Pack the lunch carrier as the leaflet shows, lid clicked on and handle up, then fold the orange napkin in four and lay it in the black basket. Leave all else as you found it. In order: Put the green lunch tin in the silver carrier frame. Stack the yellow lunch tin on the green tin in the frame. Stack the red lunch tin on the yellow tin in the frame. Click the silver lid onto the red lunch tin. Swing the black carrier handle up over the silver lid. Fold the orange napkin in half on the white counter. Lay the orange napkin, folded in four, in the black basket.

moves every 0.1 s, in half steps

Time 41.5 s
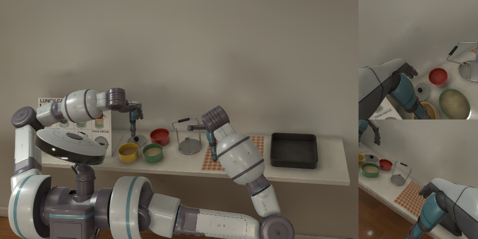C534 R509761571500600501515499599119t521486652i530630654m506630655e551780471 L416772640500600500485500401119t522514652i530370654m506370654e297738617

B497463499
B497464500
B498466500
B498469499
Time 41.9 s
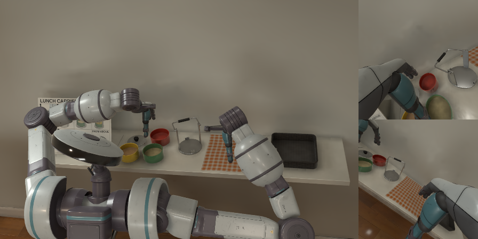C534 R524761568500600501515499599119t521486652i530630654m506630655e566780467 L431772637499600500485500401119t522514652i530370654m506370654e312738614

B498473499
B498476499
B498480500
B499485500
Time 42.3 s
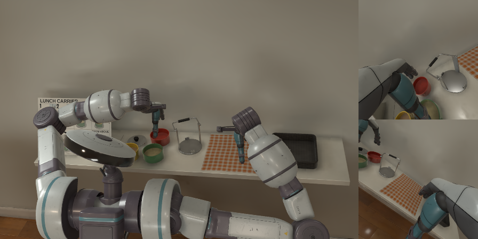C534 R535761565500600501515499599119t521486652i530630654m506630655e577780464 L442772634499600500484500401119t522514652i530370654m506370654e323738612

B499491500
B500496499
hold
hold
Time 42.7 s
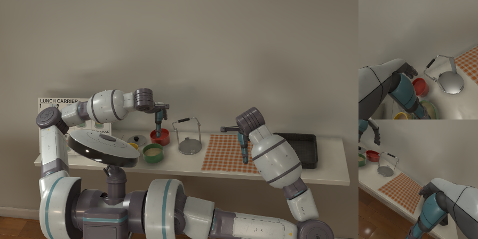C534 R537761564500600501515499599119t521486652i530630654m506630655e579781463 L445772634499600500484500401119t522514652i530370654m506370654e326738611

hold
hold
L498504498502494500500
L492510496504486500500
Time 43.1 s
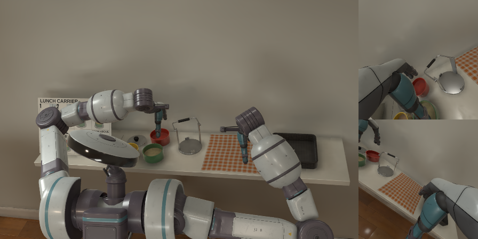C534 R537761565500600500515499599119t521486652i530630654m506630655e579780463 L444773634500600500486500401119t522514652i530370654m506370654e326738611

L488516491506478500500
L486520491508472502500e514476499
L487522489508468502500e518454495
L487522487510466503500e520444493
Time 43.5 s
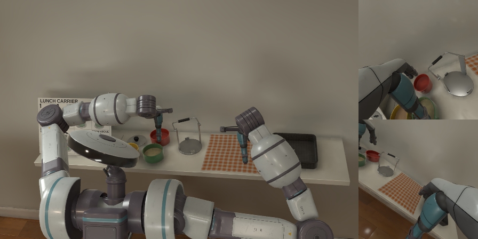C534 R537761565500600500515500599119t521486652i530630654m506630655e579781464 L441777632498600505505505400119t522514652i530370654m506370654e328733611

L485522487510466503500e526448494
L485524489510468503500e531446492
L484524491508468502500e533450492
L485526489508468502500e539454492
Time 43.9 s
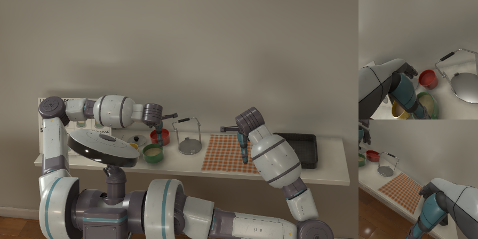C534 R537761565500600500515500599119t521486652i530630654m506630655e579780463 L438782630495599512529513405119t522514652i530370654m506370654e334722609

L479534485508470502500e531452490
L473542482506476502500e523448485
L473538484504486500500e507472490
L481528489e498492496
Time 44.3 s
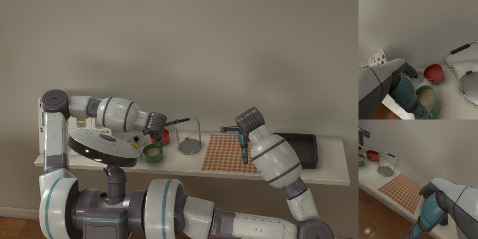C534 R537761564500600500515499599119t521486652i530630654m506630655e579780463 L432790627492598516545518413119t522514652i530370654m506370654e338714607

L490518495e498502500
Le500506502
hold
hold
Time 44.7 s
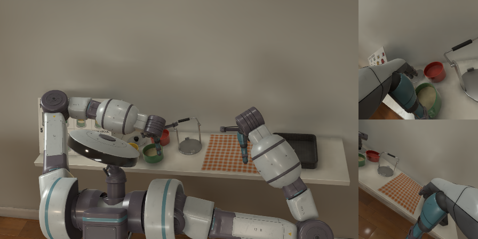C534 R537761565500600500515500599119t521486652i530630654m506630655e579780463 L431792627492598516545518413119t522514652i530370654m506370654e337714607

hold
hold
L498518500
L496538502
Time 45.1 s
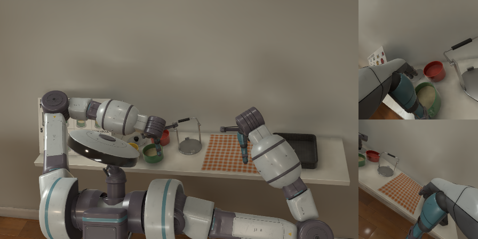C534 R537761564500600501515499599119t521486652i530630654m506630655e579780463 L431794626492598516545517413119t522514652i530370654m506370654e338715608

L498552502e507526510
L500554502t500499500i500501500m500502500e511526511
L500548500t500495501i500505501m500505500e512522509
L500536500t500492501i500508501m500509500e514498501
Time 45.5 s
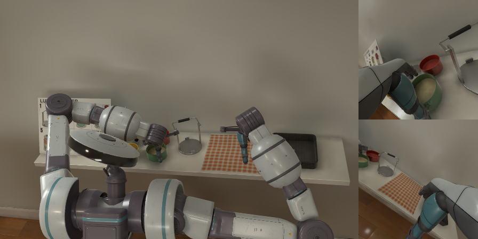C534 R537761565500600500515500599119t521486652i530630654m506630655e579780463 L431805627492598516545517413117t522510653i530374654m506373654e339721610

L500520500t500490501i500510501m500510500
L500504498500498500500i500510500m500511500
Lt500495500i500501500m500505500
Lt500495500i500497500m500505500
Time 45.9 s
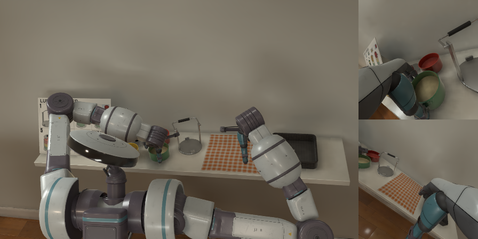C534 R537761565500600500515499599119t521486652i530630654m506630655e579780463 L431806627492598515546517413098t522501653i530382655m506384654e341720610

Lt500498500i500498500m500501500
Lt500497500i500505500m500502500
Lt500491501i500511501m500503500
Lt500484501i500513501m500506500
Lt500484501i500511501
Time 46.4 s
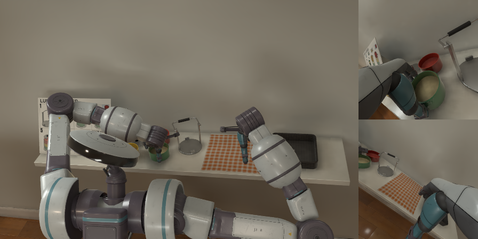C534 R537761565500600500515499599119t521486652i530630654m506630655e579780463 L431806627492598515546517413089t521496654i530386655m506388654e341720610

Lt501486500i500511500m500505500
L500496500t501494500i500505500m500502500
L500480500t500505500i500497500m500499500
L500462500t499509500i500493500m500497500
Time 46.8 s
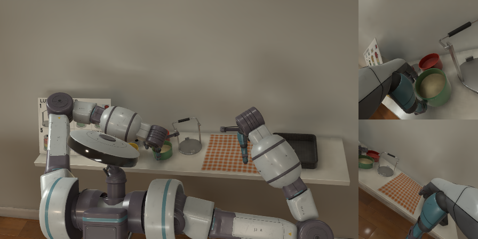C534 R537761565500600500515500599119t521486652i530630654m506630655e579780463 L431805627492598515546517413072t521486654i530394656m506392654e340719609

L502446500t499509500i500493500m500496500e493470488
L504444502500496500500t500510499i500491499m500492500e501464486
L512460505500484500500t501512499i500489499m500489500e524474493
L520482505500474500500t501514499i500487499m500488500e550476497
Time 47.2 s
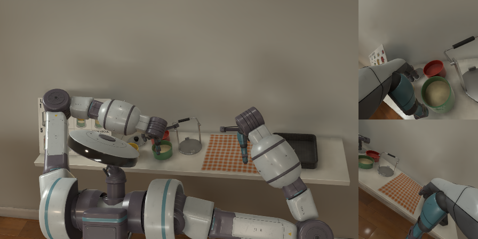C534 R537760564500600501515499599119t521486652i530630654m506630655e579780463 L431794627492598515550517415095t521498654i530382655m506383655e341713607

L528496508500468502500t501513499m500488500e570468494
L529500510500466502500t500511499i500495500m500490500e572478496
L524512507498468500500i500497499m500494500e564484496
L516524507500476500500e554482493
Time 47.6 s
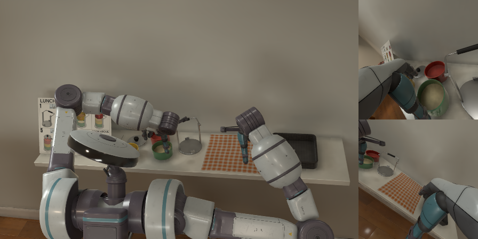C534 R537761565500600500515500599119t521486652i530630654m506630655e579780464 L437795629488599512569517430119t521513652i530373654m506370655e355708606

L508538504500488500500e538496498
L504548502t500499501i500499500m500501500
L500546500500500500500t500495502i500502500m500505500
L500536500t500492502i500506500m500508500
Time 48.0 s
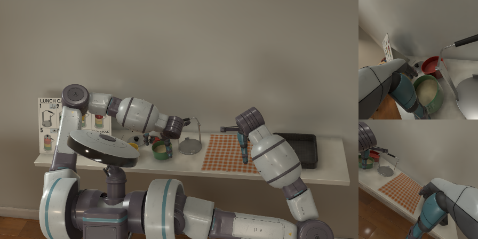C534 R537761565500600500515500599119t521486652i530630654m506630655e579780463 L438804629487598512573517434119t521512652i530375655m506371655e361710607

L500520500t500490501i500509500m500511500
L500508500t500490500i500509499m500511500
Lt500499500i500498500m500499500
Lt500495502i500500501m500498500
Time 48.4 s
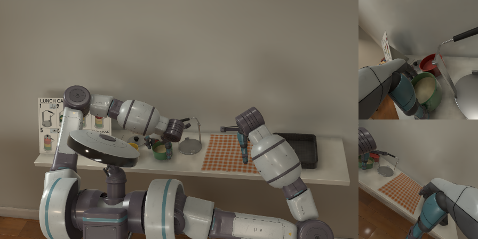C534 R537761565500600500515499599119t521486652i530630654m506630655e579780463 L438807629487598512573517434100t521503653i530383655m506383655e361712608

L500498500t500488503i500505502m500499500
Lt501482502i500512501m500506500
Lt501485501
Li500512501
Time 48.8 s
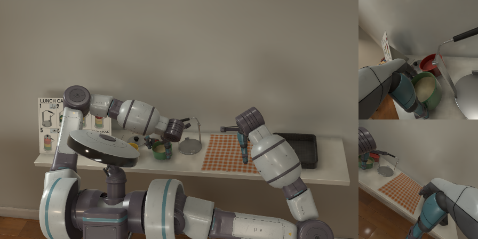C534 R537761565500600500515499599119t521486652i530630654m506630655e579780463 L438807629487598512573517434096t521499655i530381655m506384655e361712608

hold
Lt501487500i499512501m500502500
Lt501490501i499509501m500501500
Lt500497500i500503500
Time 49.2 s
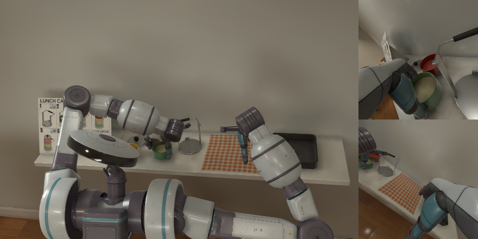C534 R537761565500600500515499599119t521486652i530630654m506630655e579780463 L438807629487598512573517434095t521500654i530382655m506386655e361712608

Lt500500501i500499500m500499500
Li500499500m500498500
Lt500500501i500499501m500497500
Lt501500500i500499500m500497500
Lt500502500i500497500m500496500
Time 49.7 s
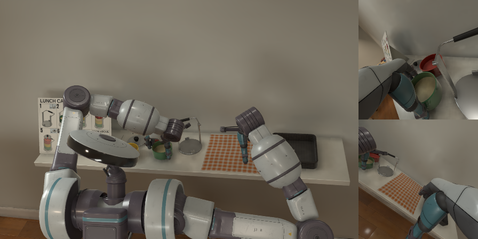C534 R537761565500600500515499599119t521486652i530630654m506630655e579780463 L438806629487598512573517434101t521502655i530379655m506384655e361712608

Lt501506499i500496500m500493500
Lt501509498i500495500m500492500
Lt501509498i500498500
L500498500i500499500m500496500
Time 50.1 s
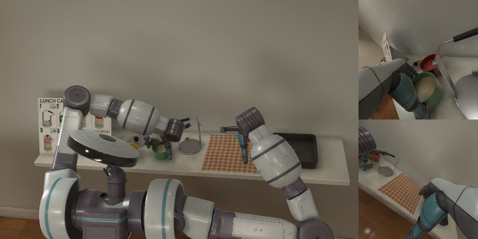C534 R537761565500600500515499599119t521486652i530630654m506630655e579780463 L438806629487598512573517434115t522510653i530374655m506375655e361712608

L500482500i500497499m500494500
L500466500i500496499
L500452500e491470487
L500448500500498500500e495468486
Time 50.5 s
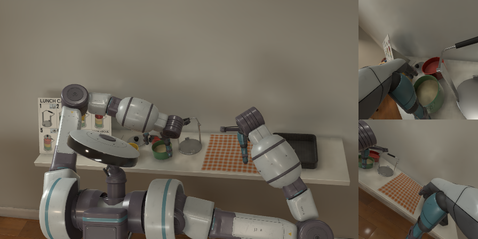C534 R537761565500600500515500599119t521486652i530630654m506630655e579780463 L438800629487598512573517434119t522513652i530371654m506370655e360708607

L506458504500490500500
L512476509500480500500
L517492513498472500500
L517502515498470500500
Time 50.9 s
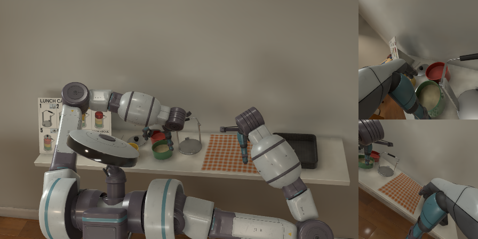C534 R537761564500600500515499599119t521486652i530630654m506630655e579780463 L440794631486599510581517444119t522513652i530370654m506370655e363707606

L513516513500476500500
L508530508502484502500
L504542504500492502500e520522507
L502548502500498500500t500494501i500504501m500502499e514520507
